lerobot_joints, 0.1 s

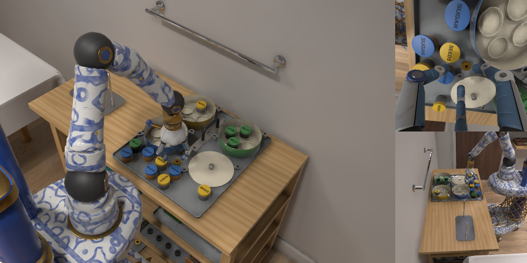R joints -37 26 -42 128 32 34 -14, 420 7 79, 4 1 -100, 97 -25 4, 51, tips 0 -34 147, 29 17 147, -29 16 147. Torso joints 463. Base. Camera -269 -582 1121, 57 41 -71, 62 -78 5
{"j1.pos": -37.5, "j2.pos": 25.6, "j3.pos": -41.9, "j4.pos": 128.5, "j5.pos": 32.4, "j6.pos": 33.7, "j7.pos": -13.8, "grip.pos": 36, "thumb_x.pos": 0.0, "thumb_y.pos": -33.7, "thumb_z.pos": 146.9, "index_x.pos": 28.9, "index_y.pos": 16.6, "index_z.pos": 146.6, "middle_x.pos": -29.3, "middle_y.pos": 16.4, "middle_z.pos": 146.6, "t1.pos": 462.8, "forward.pos": 0.0, "left.pos": 0.0, "turn_left.pos": 0.0}

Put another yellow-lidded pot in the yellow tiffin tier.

{"j1.pos": -38.9, "j2.pos": 21.4, "j3.pos": -45.7, "j4.pos": 138.1, "j5.pos": 31.6, "j6.pos": 29.9, "j7.pos": -15.1, "grip.pos": 36, "thumb_x.pos": 0.0, "thumb_y.pos": -33.7, "thumb_z.pos": 147.0, "index_x.pos": 29.2, "index_y.pos": 16.7, "index_z.pos": 146.7, "middle_x.pos": -29.5, "middle_y.pos": 16.4, "middle_z.pos": 146.5, "t1.pos": 463.8, "forward.pos": 0.1, "left.pos": -0.2, "turn_left.pos": 0.0}
